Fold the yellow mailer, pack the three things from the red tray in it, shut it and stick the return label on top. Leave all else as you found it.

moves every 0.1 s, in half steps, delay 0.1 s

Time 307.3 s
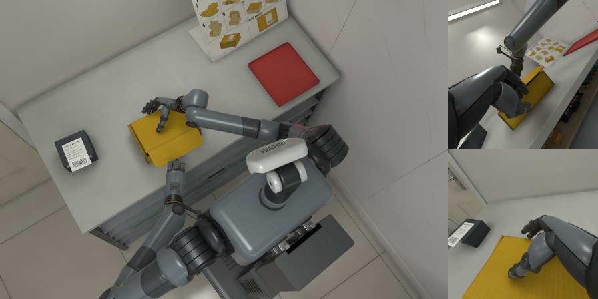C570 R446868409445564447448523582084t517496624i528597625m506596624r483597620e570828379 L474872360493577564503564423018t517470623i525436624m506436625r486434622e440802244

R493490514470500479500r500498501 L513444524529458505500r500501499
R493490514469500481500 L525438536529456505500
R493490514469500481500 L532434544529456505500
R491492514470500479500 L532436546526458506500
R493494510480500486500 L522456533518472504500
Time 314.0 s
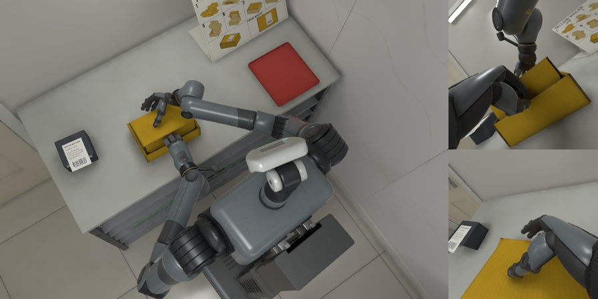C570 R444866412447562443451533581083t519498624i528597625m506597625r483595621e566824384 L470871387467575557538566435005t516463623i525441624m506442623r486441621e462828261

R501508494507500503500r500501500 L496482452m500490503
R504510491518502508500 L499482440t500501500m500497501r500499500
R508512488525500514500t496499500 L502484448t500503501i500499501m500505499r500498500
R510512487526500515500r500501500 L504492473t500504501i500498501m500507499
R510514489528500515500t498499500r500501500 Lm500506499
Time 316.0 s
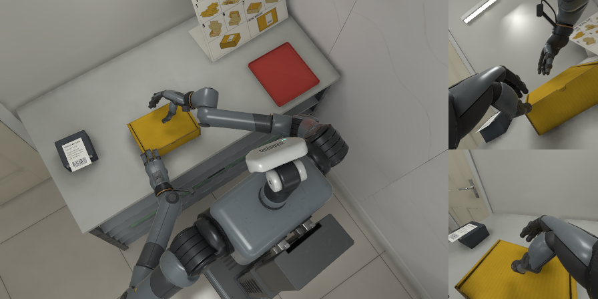C570 R453861414443572461437491577054t516512624i527582625m506582625r483597621e582824386 L449867370474568568533573440021t517472623i525434625m506434625r486434621e451813243

R523490513520468494500t500509500i499487500m500487500 L403508477514512498500e470470499
R524490511519468493500t500508500i499494500m500494500 L403508477514512498500e470474508
R523490513520468494500t500504500r500501500 L404510475512510497500e470480517
R525490514520470494500t501507498i499493498m500496498r500499500 L403512477512510497500e468482525
R525490512519470493500t500498500i500498500m500498500r500500499 L406514478512508499500e469490534
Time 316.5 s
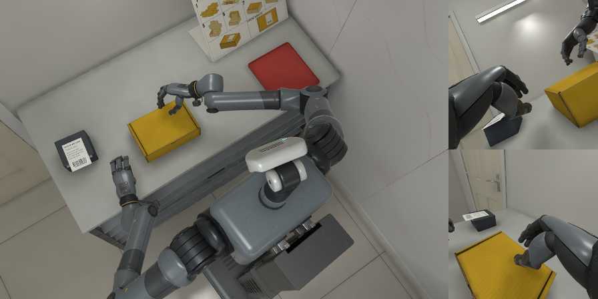C570 R460859418458583462417482553027t517524624i525568625m506568625r483597621e587808404 L423868364483559579527580446021t517472623i525434625m506434625r486434621e443805243

R524490511519468493500t500502500i500499500m500498500r501494500 L406514478512508499500
R524490511520468494500r501489500 L405518477512508499500
R524490511520468494500r501488500 L405520477510508498500
R524492509521468492500t501505499i500496499m500498499r501487500 L405520477510508498500
R523490508520468494500t500498500i500499500m500501500r500495500 L417514479508506497500
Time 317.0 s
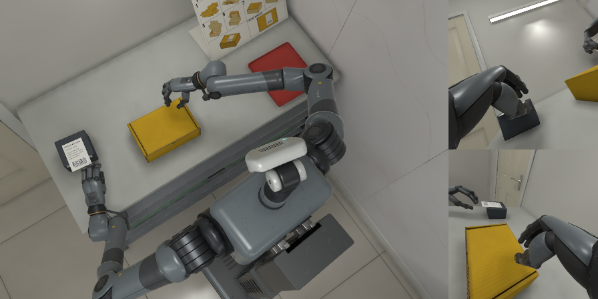C570 R467857421473591469405480524022t517527623i525566625m506566625r484587621e588792414 L398873358491550586524585453021t517472623i525434625m506434625r486434621e437805254

R523492508519468493500t500501500i500499500m500499500r500497500 L455508488
R524490511520468494500t500506499i500497499m500498500r501494500 L487502494502500501500
R526490510520470494500t501512497i500494498m500496499r501489500 L501500498
R527492508521470492500t500497500i500502500m500501500r500497500
R524492509521468492500t499494501r501490500
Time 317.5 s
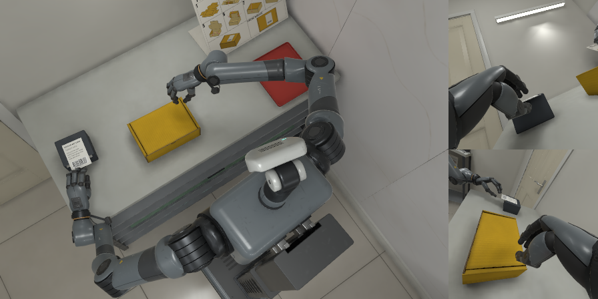C570 R474855424485597481402484492012t517534622i525561623m506563624r485576621e588786416 L387874355494547588523587456021t517472623i525434625m506434625r486434621e436809263

R523492508520468494500t499493502
R524492509520468494500
R521492508516474494500e497482505
R511496505508486497500
R504500502503496499500
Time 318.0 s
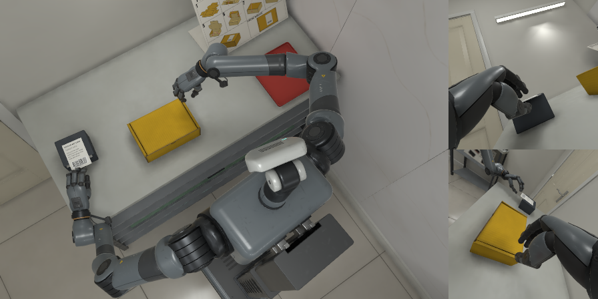C570 R480853427494600497407493463021t517528623i525565624m506565624r486566621e588782417 L387874355494547588523587456021t517472623i525434625m506434625r486434621e436809263

hold
hold
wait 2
R501498498
hold
hold
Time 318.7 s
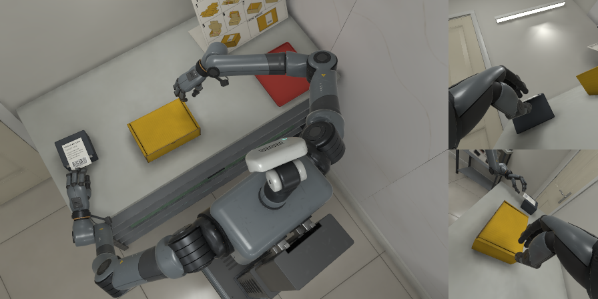C570 R481853427494600498408494461021t517528623i525565624m506565624r486566621e588782417 L387874355494547588523587456021t517472623i525434625m506434625r486434621e436809263

hold
L490502522
L481506542
L479504550
L484502539498500499500
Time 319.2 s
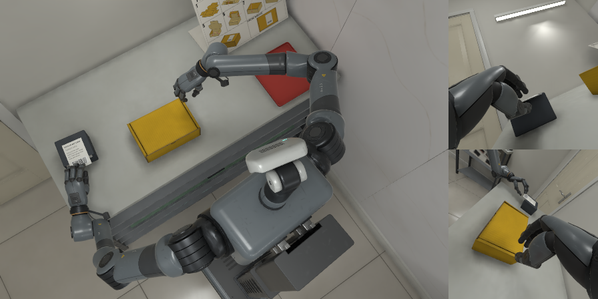C570 R481852427494600498408494461021t517528623i525565624m506565624r486566621e588782417 L385875361494547588523587456021t517472623i525434625m506434625r486434621e437810269

L490500522
hold
hold
Lt500497500i500503500m500504500r500503500
Lt500495500i499505500m500506500r500505500
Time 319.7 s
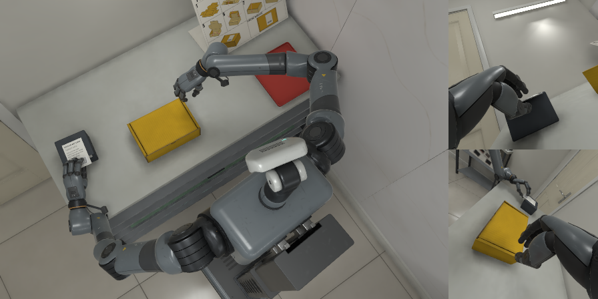C570 R481852427494600498408494461021t517528623i525565624m506565624r486566621e588782417 L383875365494547588523586455021t517472623i525434625m506434625r486434621e437812275

Li499505500r500506500
Lt500496500i499506500m500506500r501506500
R501500498 Lt500496500i499506500m500506500r501506500
Lt500496500i499506500m500506500r501506500
Lt500496500i499506499m500506499r500501499
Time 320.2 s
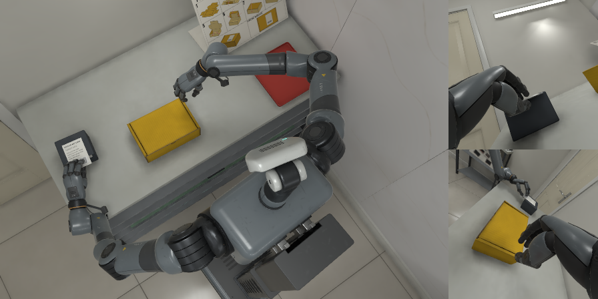C570 R481853427494600498408494461021t517528623i525565624m506565624r486566621e588782417 L383875365494547588523586455006t517466624i524443625m506443625r486442622e437812275

Lt500499500i500502500m500502499r500502499
Lt500493497i500504498m500504497r500503499
Lt501486495i499507497m500506497r500502499
Lt502482493i499509496m500508496r500503499
Lt502484494m500508496r500504499
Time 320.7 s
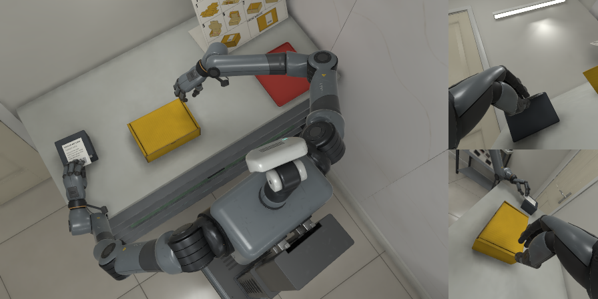C570 R481853427494600498408494461021t517528623i525565624m506565624r486566621e588782417 L383875365494547588523587455000t517462622i524447624m506443625r487443621e437812275

Li499509496m500509496
hold
Lr500504498
L502502496
L505488489
L509468480r500503499
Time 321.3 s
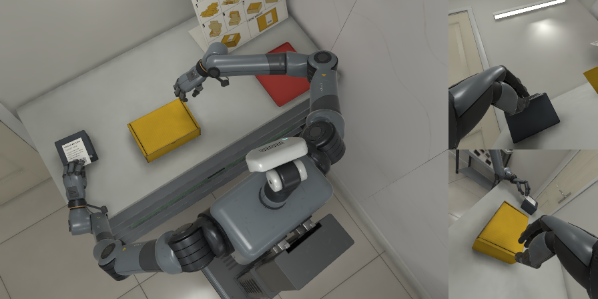C570 R481853427494600498408494461021t517528623i525565624m506565624r486566621e588782417 L383874365494547588523587455000t517460622i524448624m506445625r487444621e437812275

L510446474i499510496e475450426
L510428478t502490497i499508497m500505498r500500501e475442431
L519424493502500501500t502489496i499509496r500500501e482446439
L530428507t502490497i499508497
L558446527502500501500t502492497i499507497m500504498r500501499
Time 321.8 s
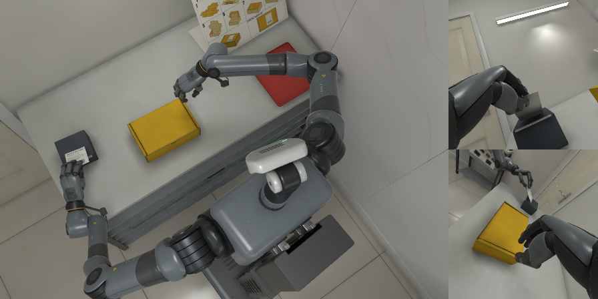C570 R481852427494600498408494461021t517528623i525565624m506565624r486566621e588782417 L386859360493547588523587456000t517460622i524448624m506447625r487446621e432800258

R501500503 L582464541504498502500t501493498r500502499
L597480548505498503500r500501500
L601490549507498503500e520528496
L598496550e521532503
L598500550505498503500t502491497r500501500e525540507
